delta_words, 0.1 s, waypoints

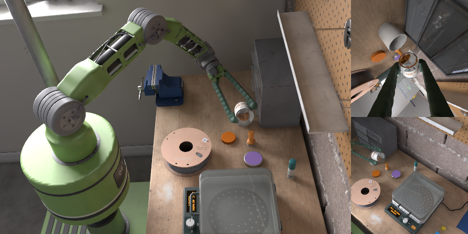R 131 1164 1115, 43 33 -84, 81 -55 20, 71. Camera 1290, -9 72 69, 99 12 0

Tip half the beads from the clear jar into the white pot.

R up 9 near 14 tipaway 17 cw 1 close 3
